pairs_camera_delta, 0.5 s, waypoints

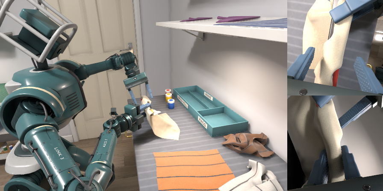R 20 59 832, 67 -33 66, -7 -92 -39, 23. L -1 18 892, 37 93 5, -93 37 1, 70. Base. Camera 498, -7 -92 -39

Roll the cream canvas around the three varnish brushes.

R: position x=+0 y=+0 z=+0 rotation rx=-0.2 ry=+0.0 rz=+0.1 grip=-1 | L: position x=-4 y=-4 z=+9 rotation rx=-5.0 ry=+11.2 rz=-13.9 | base forward=+0 left=+0 turn_left=+0.0
